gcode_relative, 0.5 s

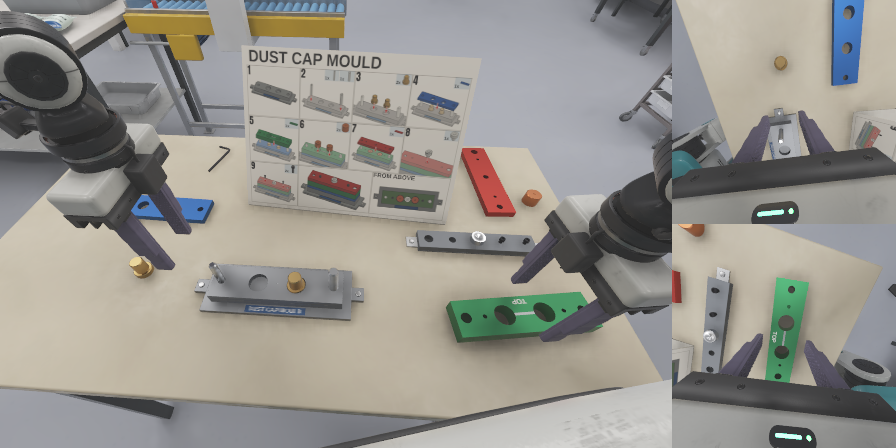R 269 -336 61, 0 0 -100, -99 10 0, 78. L 439 186 107, 0 -1 -100, 97 -24 0, 54. Base. Camera 145 -13 467, 62 -11 -77, -18 -98 0

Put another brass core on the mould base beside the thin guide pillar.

T2 G91 G1 X29.3 Y88.2 Z-29.7
